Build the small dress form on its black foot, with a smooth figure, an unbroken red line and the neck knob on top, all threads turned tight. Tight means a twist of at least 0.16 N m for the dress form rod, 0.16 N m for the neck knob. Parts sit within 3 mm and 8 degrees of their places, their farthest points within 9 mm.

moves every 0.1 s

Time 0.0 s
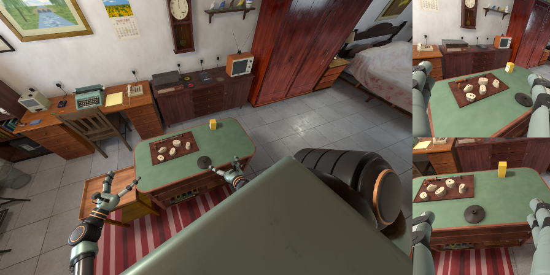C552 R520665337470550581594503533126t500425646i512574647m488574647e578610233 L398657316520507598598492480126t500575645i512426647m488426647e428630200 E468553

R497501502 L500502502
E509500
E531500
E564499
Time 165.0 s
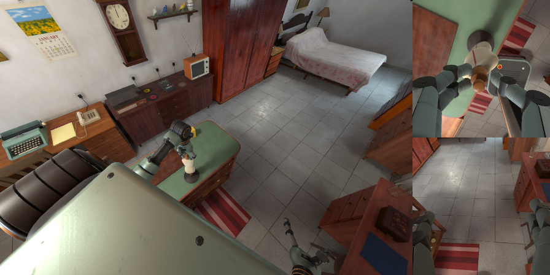C551 R592665260558550564573503432126t500425646i512574647m488574647e517607160 L468671353500600500588500453025t500522645i512480646m488480646e421626290 E530552

L499502502500441500500t500496500i500503500m500503500
L498502502500442500500t500495500i500504500m500504500
L498501502500442500500
L498501501501451500500t500495500i500504500m500504500
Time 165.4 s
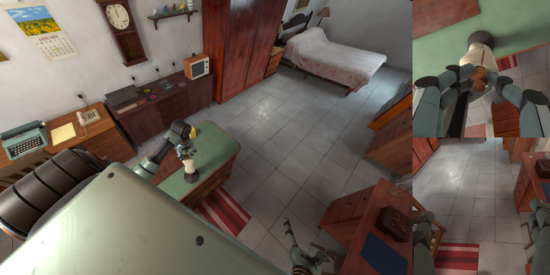C551 R592665259558550564573503432126t500425646i512574647m488574647e517607160 L468671354500600500591500542017t500517645i512483646m488483646e421626291 E530552

L498502501501463500500t500495500i500504500m500504500
L498502500500490500500t500499500i500499500m500499500
L498502500500519500500t500496498i500503499m500503499
L498502500500542500500t500492496i500506498m500506498
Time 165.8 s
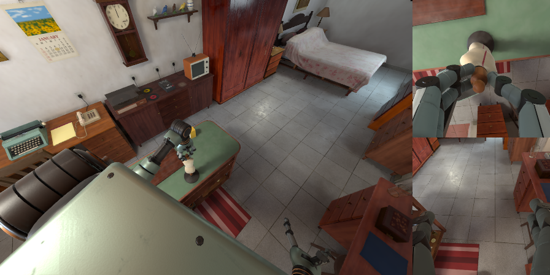C551 R592665259558550564573503432126t500425646i512574647m488574647e517607160 L469671354500600501590500544015t500516645i512483646m488483646e421626291 E530552

L498502499500554500500t500489495i500509497m500509497
L498502499500558500500i500509497
L498502499500559500500t500489496i500509497
L498501499499560500500t500490497i500508498m500507498
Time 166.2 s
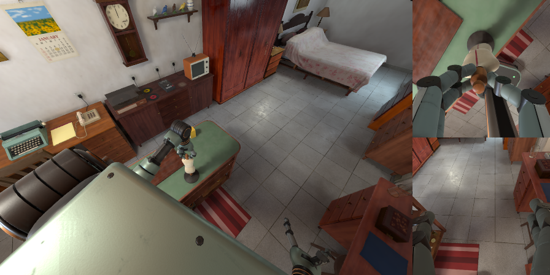C551 R592665260558550564573503432126t500425646i512574647m488574647e517607160 L469671354500600500594500465013t500515645i512485646m488485646e421626290 E530552

L497501499499559500500t500489496i500508497
L497502499500560499500
L497502499500559499500i500509496m500509497
L497502500500559500500i500509497
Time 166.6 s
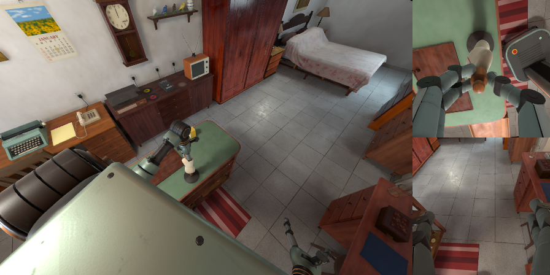C551 R592665259558550564573503432126t500425646i512574647m488574647e517607160 L468671353500600500546500411012t500514645i512485646m488485646e420626290 E530552

L497502500500559500500
L497502500500560500500
L496502500500560500500
L496502501500559500500
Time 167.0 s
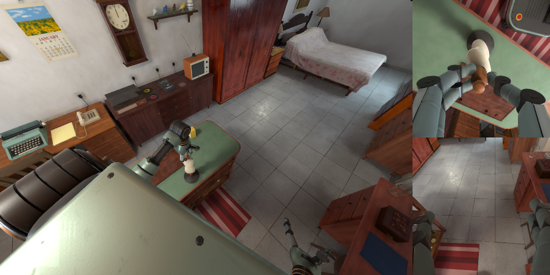C551 R592665259558550564573503432126t500425646i512574647m488574647e517607160 L468671353500600500456500410012t500514645i512485646m488485646e420626290 E530552

L497502501499559500500
L497502501499559500500
L497502502500559500500
L497502502500558500500
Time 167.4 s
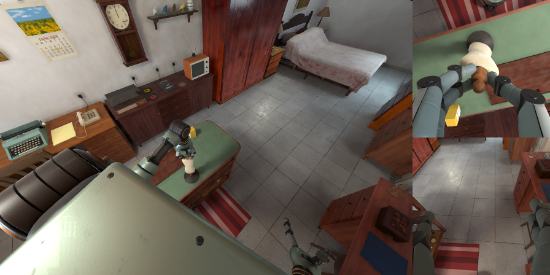C551 R592665259558550564573503432126t500425646i512574647m488574647e517607160 L467671353500600500404500472012t500515645i512485646m488485646e420626291 E530552

L498502502500559500500t500490496i500508498m500507498
L498502502500560500500t500489495i500509497m500508497
L499502502500560500500
L499502501500559500500
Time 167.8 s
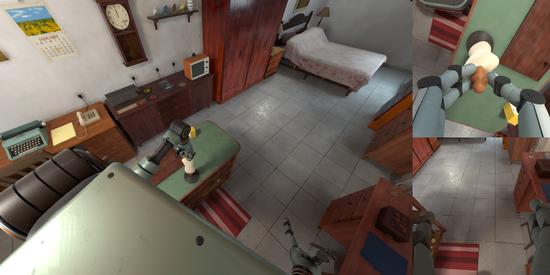C551 R592665260558550564573503432126t500425646i512574647m488574647e517607160 L467671354499600500415499553012t500514645i512485646m488485646e420626291 E530552

L499502501500560500500
L499502501500559500500
L499502501500557500500
L499502501500550500500
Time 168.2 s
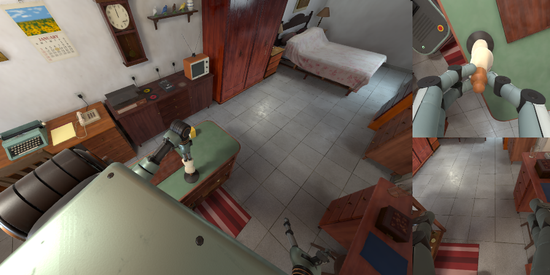C551 R592665259558550564573503432126t500425646i512574647m488574647e517607160 L468671354499600500480499598012t500514645i512485646m488485646e420626291 E530552

L499502500500539500500t500491497i500508498m500507498
L499502500500522500500t500492497i500507497m500506498
L499502500500509500500m500505498
Lt500492497i500506498
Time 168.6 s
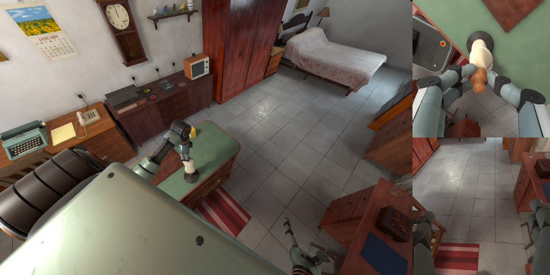C551 R592665260558550564573503432126t500425646i512574647m488574647e517607160 L468671354499600500507500600013t500515645i512485646m488485646e421626291 E530552

hold
Lt500494498i500505499m500504499
L498502500500502500500t500498499i500502499m500501499
L498502500500501500500t500501500i500499500m500499500
L498502500500488500500t500502500i500498500m500498500
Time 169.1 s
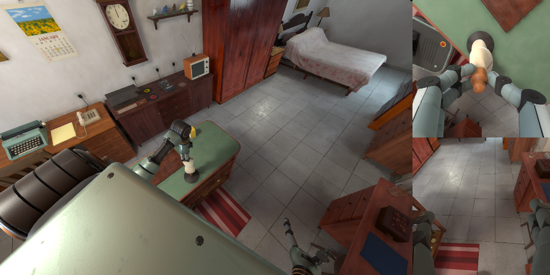C551 R592665259558550564573503432126t500425646i512574647m488574647e517607160 L468671354499600500507500600015t500516646i512484647m488484646e421626291 E530552

L497502500500472499500t500503500i500497500m500497500
L497502500500457499500t500504500i500496500m500496500
L497502500500447500500
L497502500500442500500t500503500
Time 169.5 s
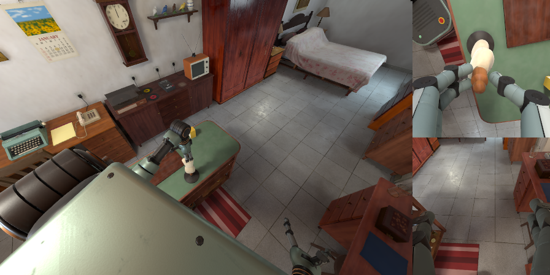C551 R592665259558550564573503432126t500425646i512574647m488574647e517607160 L468671354499600500446500584023t500520646i512480647m488480646e420626291 E530552

L497501500500441500500
L497501499500441500500
L498502499500441500500
L498502499500441500500
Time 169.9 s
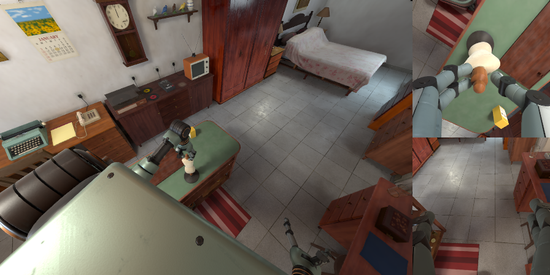C551 R592665259558550564573503432126t500425646i512574647m488574647e517607160 L467671354499600500404499527025t500522646i512480647m488480646e420626291 E530552

L498502499500441500500i500499500
L498502499500442500500
L498502499500441500500
L499502499500441500500
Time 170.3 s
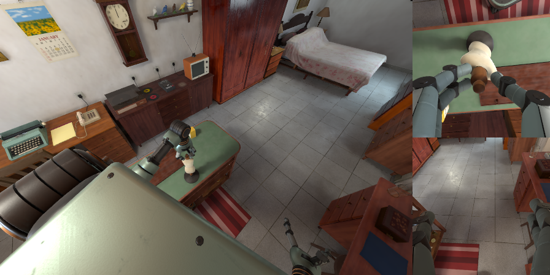C551 R592665259558550564573503432126t500425646i512574647m488574647e517607160 L467671353499600499421499438025t500522646i512479647m488480646e420626290 E530552

L499501499500441500500
L499501500500441500500
L499502500500442500500
L500502500501440500500
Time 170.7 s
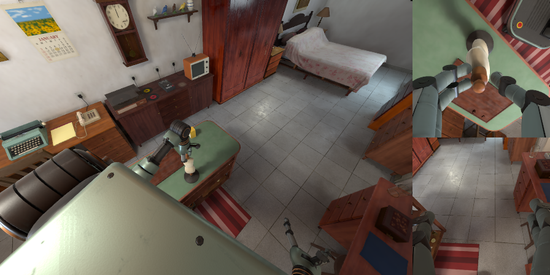C551 R592665259558550564573503432126t500425646i512574647m488574647e517607160 L468671353500600499493499400025t500522646i512479647m488480646e420626290 E530552

L500502500501441500500
L500502501500441500500
L499502501500441499500
L499501501500441500500
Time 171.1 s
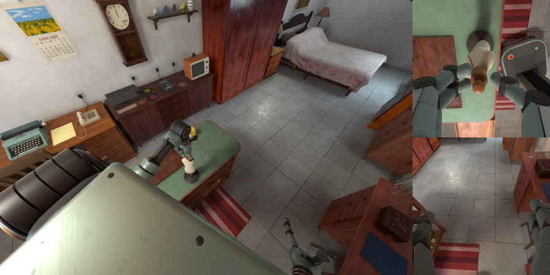C551 R592665259558550564573503432126t500425646i512574647m488574647e517607160 L468671353501600500569500428025t500522646i512479647m488480646e421626290 E530552

L498501501500441500500
L499502502500441500500
L498502502501442500500t500496500i500504500m500503500
L499502502500441500500t500495500i500505500m500504500
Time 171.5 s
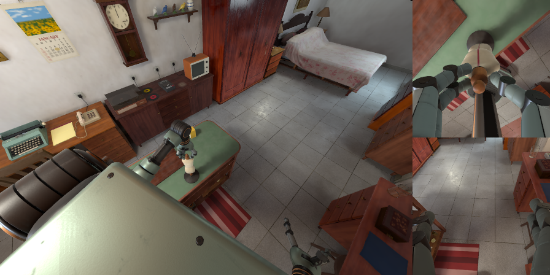C551 R592665259558550564573503432126t500425646i512574647m488574647e517607160 L469671354500600500600500503022t500520646i512480647m488481646e421626290 E530552

L498502501500442500500t500495500i500505500
L498502501500451500500t500496500i500505500m500504500
L498501501500462500500t500497499i500502499m500501500
L498501501500490500500t500494498i500504499m500503499
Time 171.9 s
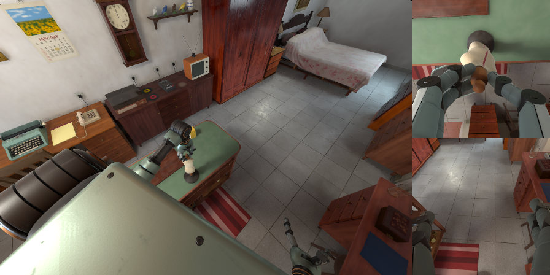C551 R592665259558550564573503432126t500425646i512574647m488574647e517607160 L469671354500600500580500561015t500516645i512484647m488484646e421626291 E530552

L498501500500519500500i500504498m500504498
L499501500500541500500m500504499
L499501499500553500500t500495498i500505498m500504499
L498501499500558499500
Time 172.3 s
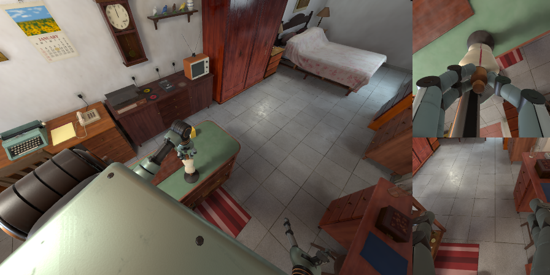C551 R592665259558550564573503432126t500425646i512574647m488574647e517607160 L469671354500600500599500516013t500515645i512485646m488485646e421626290 E530552

L498501499500560499500
L498502499500559500500t500494498i500506499m500504499
L498502499500559500500t500493497i500506498m500505498
L497501499500559500500t500494498m500504499
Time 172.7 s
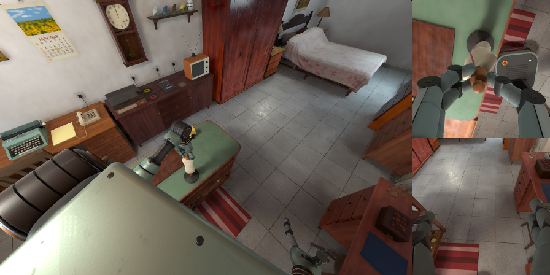C551 R592665259558550564573503432126t500425646i512574647m488574647e517607160 L469671353500600500572500430012t500514645i512485646m488485646e421626290 E530552

L497501500500559499500i500505498
L497501500500560499500
L497502500500560500500t500493497
L497502500500558500500t500492497i500506498m500505498
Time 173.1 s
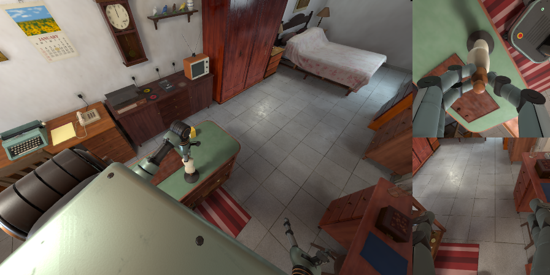C551 R592665259558550564573503432126t500425646i512574647m488574647e517607160 L468671353500600500496500400012t500515645i512485646m488485646e420626290 E530552

L497501500500559500500t500493497i500505498
L497501501500560500500t500492497i500506498
L497502501500560500500
L497502501500560500500t500493497
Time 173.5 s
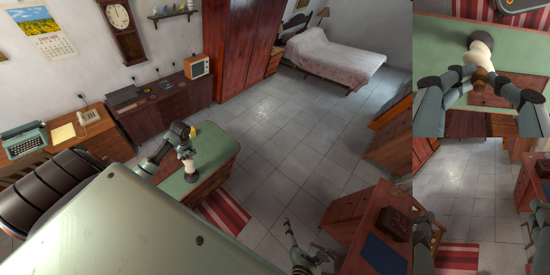C551 R592665259558550564573503432126t500425646i512574647m488574647e517607160 L468671353500600500430500429012t500514645i512485646m488485646e420626290 E530552

L497501501500559500500t500492497
L498501501500560500500t500493497m500504499
L498502502500559500500t500492497m500505499
L498502502500560500500t500493497
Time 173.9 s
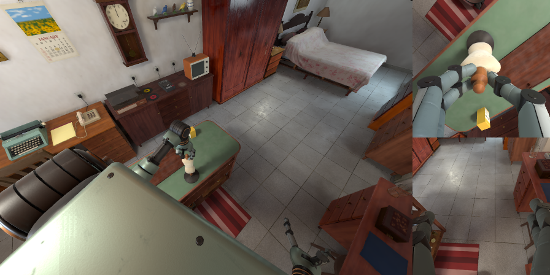C551 R592665259558550564573503432126t500425646i512574647m488574647e517607160 L467671354500600500401500514012t500514645i512485646m488485646e420626290 E530552

L498501501500559500500t500492497m500505498
L499501501500559500500
L499502501500558500500
L499502501500560500500t500495498i500504498m500503499
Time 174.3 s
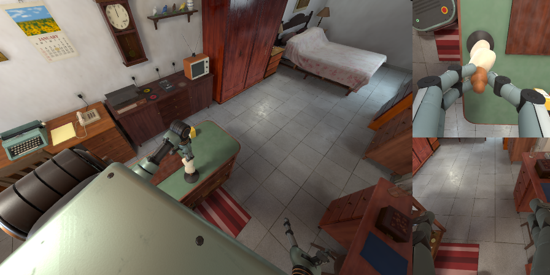C551 R592665259558550564573503432126t500425646i512574647m488574647e517607160 L468671354500600500444500583012t500514645i512485646m488485646e420626290 E530552

L499501501500557500500t500494498i500505498m500504499
L499501501500549500500t500493497i500506498
L499501500500539500500t500495498i500505499m500503499
L499501500500522500500
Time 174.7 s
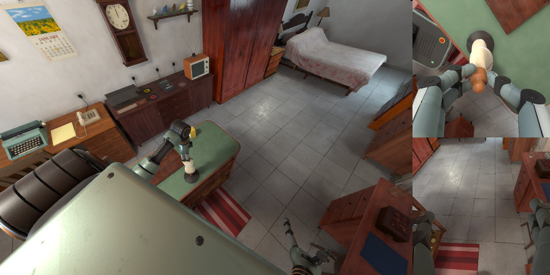C551 R592665259558550564573503432126t500425646i512574647m488574647e517607160 L468671354500600500504500600012t500515645i512485646m488485646e421626291 E530552

hold
L498502500500502500500
hold
hold
L498501500500501500500t500496499i500503499
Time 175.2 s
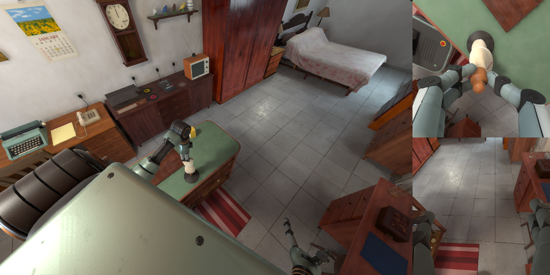C551 R592665259558550564573503432126t500425646i512574647m488574647e517607160 L468671354500600500508500600012t500515645i512485647m488485646e421626291 E530552

L498501500500500500500t500499500i500501500m500501500
L498502500500488500500t500501500i500499500m500499500
L498502500500472500500t500502500i500498500m500498500
L497502500500457500500t500503500i500496500m500496500
